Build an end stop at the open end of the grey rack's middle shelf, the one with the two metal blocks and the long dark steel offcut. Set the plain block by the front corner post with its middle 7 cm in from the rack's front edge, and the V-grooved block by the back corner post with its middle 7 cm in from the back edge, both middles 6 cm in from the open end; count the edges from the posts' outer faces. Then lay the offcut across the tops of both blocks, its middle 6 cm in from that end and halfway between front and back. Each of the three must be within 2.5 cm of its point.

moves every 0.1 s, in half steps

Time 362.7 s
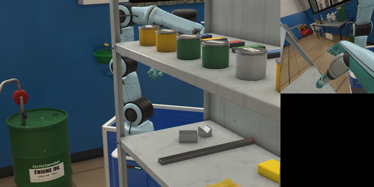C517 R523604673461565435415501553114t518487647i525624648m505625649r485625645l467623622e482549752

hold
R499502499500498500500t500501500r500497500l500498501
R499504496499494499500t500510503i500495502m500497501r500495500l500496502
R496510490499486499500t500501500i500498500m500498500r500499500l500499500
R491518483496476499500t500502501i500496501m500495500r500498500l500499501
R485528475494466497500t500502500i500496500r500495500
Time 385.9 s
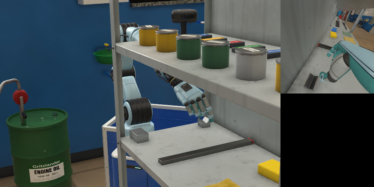C517 R560641641539592502534488407042t518515643i518599647m507552589r488547579l474547571e483574766

R495510436499498499500t500506487i500491483
R495510436499498499500t501504491i501491487
R496512435499496499500t501505496i501496493
R495512436t501503498i500501500
R495516434t500506498i500497499m500500498r500501498l501500499
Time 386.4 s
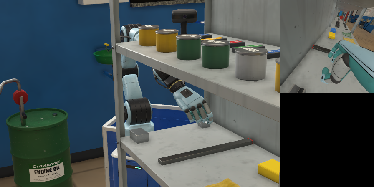C517 R559643628539592503536488408027t520525628i519588630m507552589r488547579l474547571e489574754

R495516436497498500500t499497501i500499500m500500499r500501500l501500500
R496514435t499500500i501497499
R496514438497498500500t500499500m500500501e516516443
R496514435499498499500i500499500
R495514436499498499500t501501500
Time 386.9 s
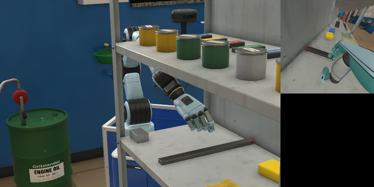C517 R558646615539592503538487408025t519526628i520585629m507552588r488548579l475547571e493576742

R495514436499498499500
R496514438497498497500
R496514438496498499500
R496514441
R496512446497498500500
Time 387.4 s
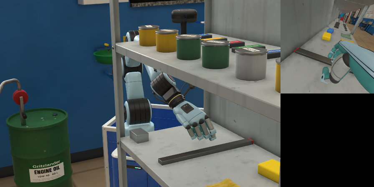C517 R557649601540592502539485409025t520526628i520585629m507552588r488548579l475547571e495578729

R496510455
R496508460499498499500
R497506469
R497506475
R498504484
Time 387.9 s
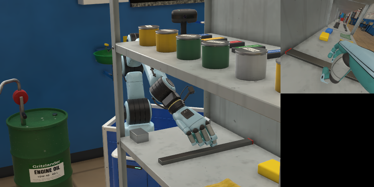C517 R557651593540592502541484410025t520526628i520585629m507552588r488548579l475547571e497580721

hold
hold
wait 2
R501502501501500501500
R500506500506500503500
R500512500507500504500
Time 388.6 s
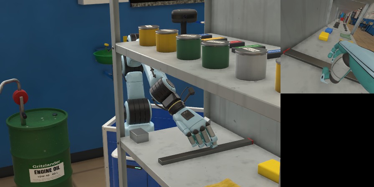C517 R557652592540592503541485410025t520526628i520585629m507552588r488548579l475547571e497580720

R500514500507500504500
R501516501507500504500
R500514500507500504500
R500514500506500503500
R500514500504500501500
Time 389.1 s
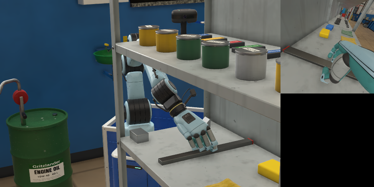C517 R557655593537592508541491409025t520526628i520585629m507552588r488548579l475547571e498580717

R500516500504500501500
R500514500
R500514500
R500514500
R500514500
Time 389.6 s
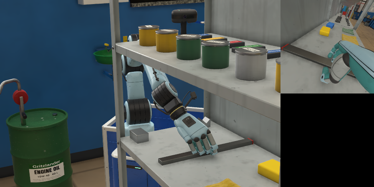C517 R557658593537593510541493409025t520526628i520585629m507552588r488548579l475547571e498580716

R500514500t500502500i500498500
R500500500t500505500i500495500
Rt500509500i501492500
Rt500511500i501490500
Rt500509500i501489500
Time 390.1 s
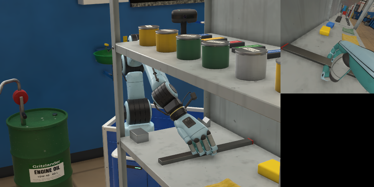C517 R557658593537593510541493409014t520533628i520578630m507552588r488548579l475547571e498580716

Rt499495500i500497500
Rt499497499i500499498m500500498r500500498l500500498
Rt500503497i501494495m500500497r500500496l500500497
Rt501512495i502488493m500500496
Rt502515494i503484492m500500496r500500496l501500497
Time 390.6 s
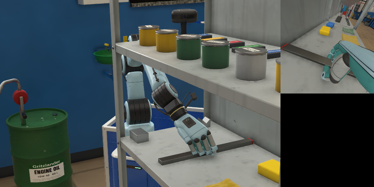C517 R557658593537593510541493409013t520533627i521576629m507552585r488548576l475547569e498580716

Ri503485493m500500496r500500497l501501497
Rt502516494i503482492m500500496r500500497
Rm500500496r500501497l500501497
Rm500500496r500501497
hold
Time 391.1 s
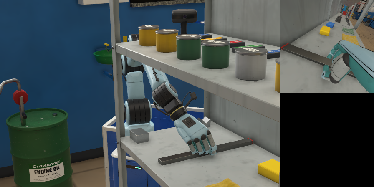C517 R557658593537593510541493409013t520533628i521576630m507552579r488548571l475548564e498580716

Rt502516493m501500497r500501497l500501497
hold
Rm500501498r500501497
hold
Rm500502498r499501498l500501499
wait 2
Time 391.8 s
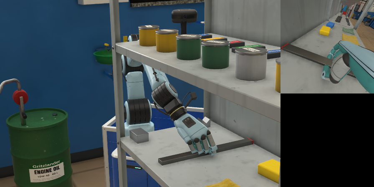C517 R557658593537593510541494409014t520533628i521576630m508554574r488550567l474550561e498580716

R500496500
R500492500
R499486504
R497478509
R496474513
R493472513
R493478510
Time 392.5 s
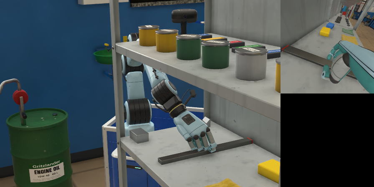C517 R556655594537592510541493409014t520533629i521575631m508554574r488550566l474550561e497579718

Rt502519491i504480489r500501500
hold
hold
hold
R493488510
R485484522
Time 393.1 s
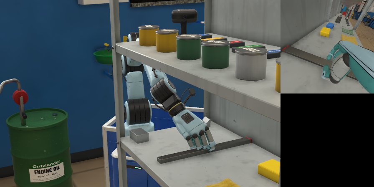C517 R555655596537592510541493409013t520533630i521575631m508554574r488551567l474550561e497579719

R472476540
R461468554499500501500
R450456572
R445466580t501511496i501492498
R446476587501498504500t501508498
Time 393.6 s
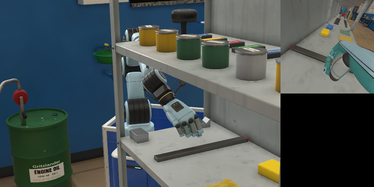C517 R547648608537593508541492409000t521547624i523561625m508554574r488551567l474550561e494576732

R456482577t499492505i498507506m499498514r500497512l501496510
R471488550t500495504
Rt500497503m500499508r500499507l501498506
Rm500500503r500500503l500500502
Rt500502500m500500502l500500501
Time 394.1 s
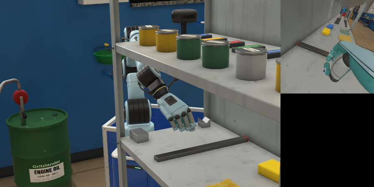C517 R542645616535593509541493409000t521543628i522568630m508551586r488548577l474547569e492575743

hold
R500500500500500500500i500501501
Rt500494507i499508509m499501507
Rt500480517i497525519m499505529
Rt499459520i503545518m498533553
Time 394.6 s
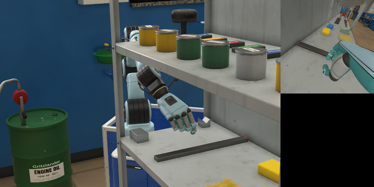C517 R542645616535593509541493409019t521532640i519585645m507552606r488548578l474546571e492575743

Rt499452512i506545508m497559551
Rt498465503i508530500m499559531
Rt498482498i505512498m503538508
Rt498493498i503504499m503522501
Rt499496499
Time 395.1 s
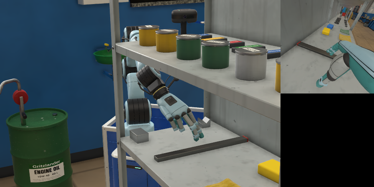C517 R542646616535593509541493409114t518489647i528621650m507620649r488548578l474546571e492575743

hold
Ri500504499
Rt500509502i500499500m500496500
R501500499499500501500t500513502i500495500m500492500
R503500497t500515501i500490500m500489500
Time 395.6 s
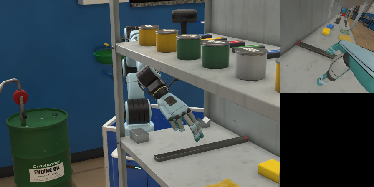C517 R542646616535593509541493409103t518497649i528617650m507619649r488548578l474546571e492575743

R506500494497500503500t500511500i500490500m500489500
R505500491496500504500t500508499i500491499m500489500
R507500490494500506500t500508500i500490500m500489500
R508500489494502506500t500509500i500490500m500489500
R510500487494502506500t500511500i500489500m500489500
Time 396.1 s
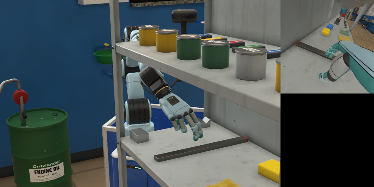C517 R543646614532595506541492409072t518511648i528601649m507601649r488548578l474546571e492574742

R511500486495502509500t500510500i500489500m500489500
R512500484493500510500t500509500i500489500m500489500
R514502483492500511500t500509500i500489500m500489500
R514502480490502510500t500507500i500495500m500495500
R514502480490502510500t500502500i500496500m500496500
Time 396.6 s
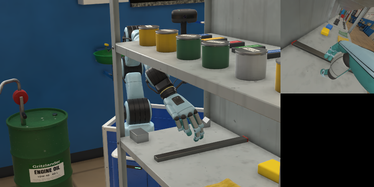C517 R546646610525597501541490409045t518525648i528587649m507587649r488548578l474546571e493574740

R515502478490502510500t500499500i500499500m500499500
R515502478490502513500t500506499i500495499m500495499r500500499l501500499
R517504477490502513500t500501500i500499500m500499500r500500501l501500500
R517502480490502513500t500505499i500498499m500498499r500501500
R515500478490502510500t500499500i500502500m500502500r500500501l500500501
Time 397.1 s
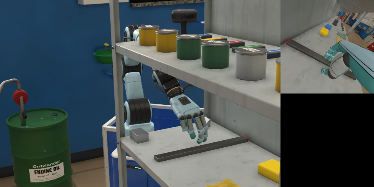C517 R548647605517598494541487410038t518528648i528583649m507584649r488548579l475546571e494573737

R515502481490500510500
R512502481492500509500
R512502484492500509500
R511500486493502507500
R510502487496502507500
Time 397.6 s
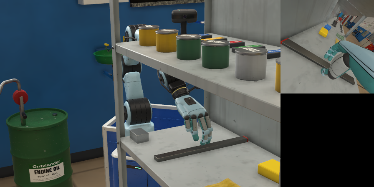C517 R551647601510599488541485410041t518527648i528585649m507585649r488548579l475546571e495572735

R508500489496502507500
R507500490
R506500494496500504500
R504502496
hold
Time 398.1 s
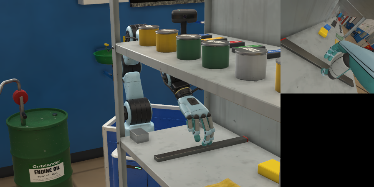C517 R552647600507599486542484410041t518527648i528585649m507585649r488548579l475546571e496572733

hold
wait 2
R500504497503500503500
R501510496507502504500
R503514494511502505500
R501514496511502505500
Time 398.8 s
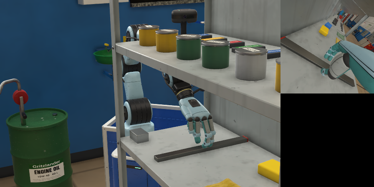C517 R552649599505599490541489410041t518527648i528585649m507585649r488548579l475546571e497571731

R501512496510502504500
R501512496509502505500
R501514496507500504500
R503516497506500503500
R501514499504500501500
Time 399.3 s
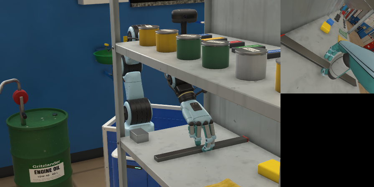C517 R552652598502600495541495409041t518527648i528585649m507585649r488548579l475546571e499571727

R501514499
R500514500
R500514500
R500500500
hold
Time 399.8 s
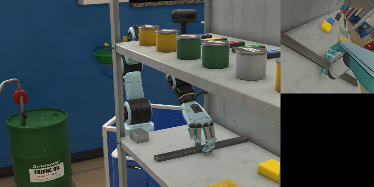C517 R552653598501600497541496409041t518527648i528585649m507585649r488548579l475546571e499572726

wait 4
Rt500501500m500499500
Rt500504500i500496500m500496500
Rt500508500i500493500m500493500
Rt500511500i500490500m500490500
Rt500510500i500489500m500489500
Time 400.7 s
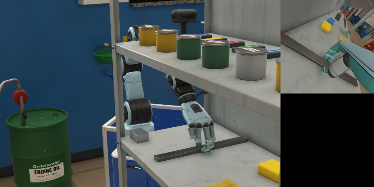C517 R552653598501600496541496409028t518532648i528577649m507577649r488548579l475546571e499571726

Rt500498500i500489500m500489500
Rt500507498i500499499m500499499r500500499
Rt502524492i498493496m500492495r500500497l500501497
Rt504540485i497487494m499487492r500500496l501500497
Rt505543482i497482493m499483491l501501497
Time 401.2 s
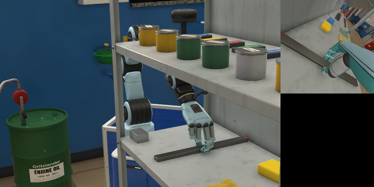C517 R552653599501600497541496409024t518534648i528576648m507576649r488548576l475547568e499572726

Ri497481494m499482492r500500496l501501497
Rl501501497
Rr500500497
Ri498481493m499481491r500501497l500500497
hold
R500500500r500501497l500500497
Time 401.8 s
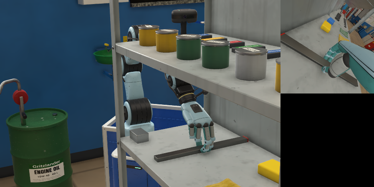C517 R552653598502600496541496409024t518534648i528576649m506576649r488548571l475548564e499572726

Rr500501497l500501497
hold
hold
Rt505540483r499502498l500501499
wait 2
R500498500
R500494500
R500486500
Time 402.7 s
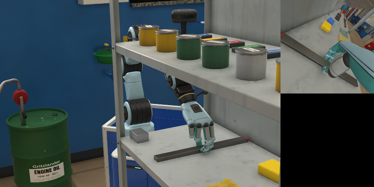C517 R552653598502600496541496409024t518534648i528576649m506576649r488551567l474550560e499572726

R500480500
R500474500
R500470500
hold
hold
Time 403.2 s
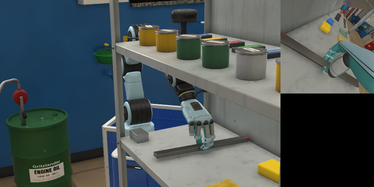C517 R552651598501600497541496409024t518534648i528576649m506576649r488551567l474550560e499571726

R500480500
hold
R500482500500500500500
hold
hold
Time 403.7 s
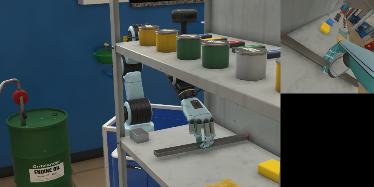C517 R552650598501600497541496409024t518534648i528576649m506576649r488551567l474550560e499571726

R496488507
R490486516499500499500
R479480530494500497500
R471476542489500495500
R463472556483500492500
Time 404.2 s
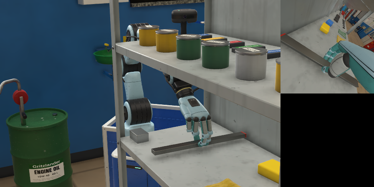C517 R550648602503600494541493409024t518534648i528576649m506576649r488551567l474550560e497570732

R457468567479500490500
R456468572480500492500t504540483i498480493
R456468572484500493500
R457468570
R459468571
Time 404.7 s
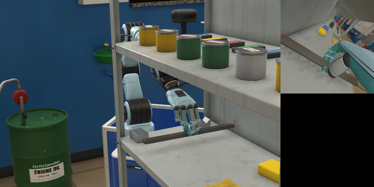C517 R541643615508598481540479411024t518534648i529575649m506576649r488551567l474550560e489571753

R462466571
R463466573
R463468573500498500500
R465470574
R466472573501498501500
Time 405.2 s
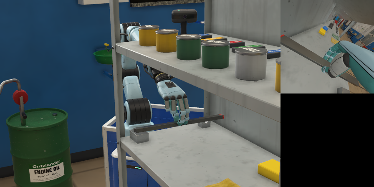C517 R534638630509598480540478411024t518534648i529575649m506575649r488551567l474550560e485573771

R469474570506498503500e489520570
R473486557511498505500e494512544
R480502544519498510500
R488518527523498511500
R493530516523498511500
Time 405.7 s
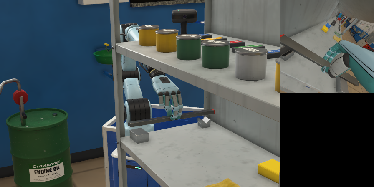C517 R528638642505599488542487410024t518534648i529575649m506575649r488551567l474550560e484575779

R497530506517500508500
R499524501511500505500
R499514501
R499518501t503531489i497485495m500486494
Rt501511497i499495498m500495498
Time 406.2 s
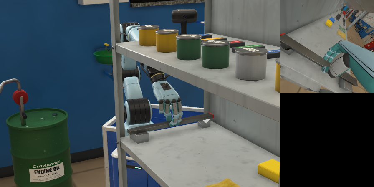C517 R528644643501600496543496410024t518534648i528575649m506576649r488551567l474550560e484574775

R500504500t500499500i500501500m500501500
hold
Ri500501500m500501500
Rt500500499i500501500m500501500
Rt500498500i500503500m500503500
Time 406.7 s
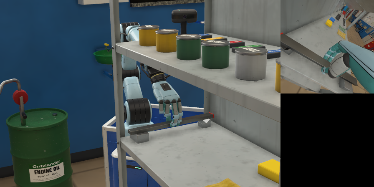C517 R528645643501600496543496410029t518531648i529578649m506578649r488551567l474550560e484574775

Rt500494500i500506500m500507500r500499502l501498502
Rt500493500i500507500m501507500r500499505l500499504
R500498500t500496500m501504500r501496506l501497505
R500486503t500499500i500502500r500498507l501498506
R499470504t500502500r500500505l500499504
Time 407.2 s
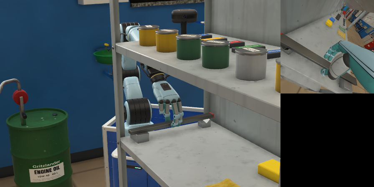C517 R528644643501600497543496410042t518525648i529585649m507585649r488547574l475546567e484574775

R496448510r500501504l500500504
R493434519499500499500t500500501i500501500m500501500r500500503
R488436536496500499500t500499500l501500502
R481450557496500499500t500498500i500502500m500502500r500500502l501500502
R470470583493500499500t500497500i500503500m500503500r500500501
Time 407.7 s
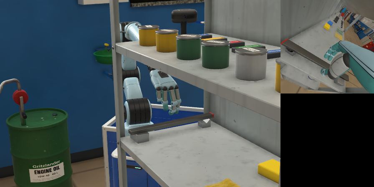C517 R525633650502600494542494410043t518525648i529586649m507586649r488548578l475547570e483574783

R462482605491500497500t500499500i500501500m500501500
R458492618490500496500t500496500i500503500m500504500
R458498618491500497500t500497500e497562639
R467502601494500497500e504546617
R473504580496500499500e509526592
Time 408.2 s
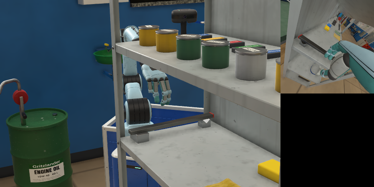C517 R518631672505599487542486410051t518521648i529590649m507590649r488548579l475547571e481585810

R484502548e508512555
Re506502525
hold
hold
hold
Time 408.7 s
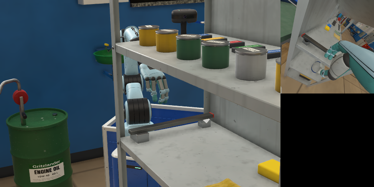C517 R516631676505599487542486410051t518521648i529590649m507590649r488548579l475547571e482587817

hold
hold
hold
hold
hold
